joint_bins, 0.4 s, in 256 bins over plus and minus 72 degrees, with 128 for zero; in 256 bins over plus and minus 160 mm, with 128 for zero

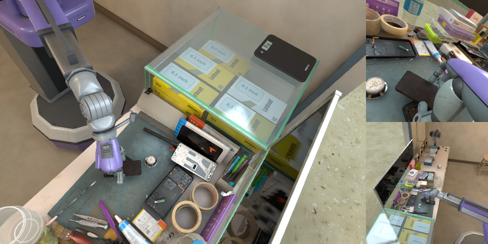R joints 20 86 134 -12 -49 35, 742 -255 794, 14 12 -98, 68 -73 1, 20, tips 17 19 106, 17 76 105, 7 32 73, -8 29 67, -16 31 59. Torso joints 529. Camera 955 -372 1498, -20 47 -86, 80 59 13

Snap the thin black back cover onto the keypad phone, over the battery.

123 128 112 106 117 169 12 128 128 128 128 128 128 128 128 128 128 128 128 128 128 128 128
